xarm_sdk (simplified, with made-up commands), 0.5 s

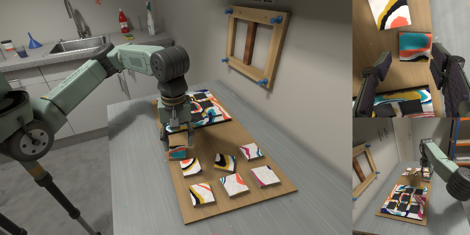R 631 -88 63, 0 0 -100, -95 30 0, 59. Base. Camera 525 -485 459, 21 78 -60, 94 -32 -8
arm.set_servo_cartesian([631.2, -88.5, 63.1, -179.9, 0.2, -107.6])
arm.set_gripper_position(421)
base.move(0.0, 0.0, 0.0)

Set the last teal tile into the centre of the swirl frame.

arm.set_servo_cartesian([624.9, -92.2, 56.9, -179.9, -0.2, -110.4])
base.move(-0.2, 0.1, 0.0)
